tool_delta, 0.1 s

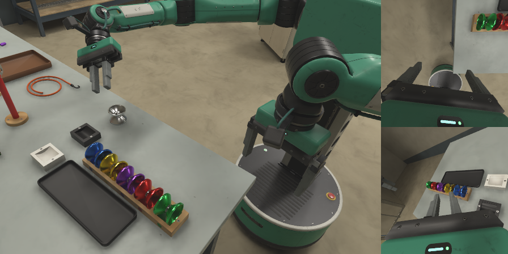R -203 376 577, 20 46 -86, -90 44 3, 24. L 184 370 322, 0 100 0, -66 0 75, 110. Camera 569, 5 65 76, 100 -7 0

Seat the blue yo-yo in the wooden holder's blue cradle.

done
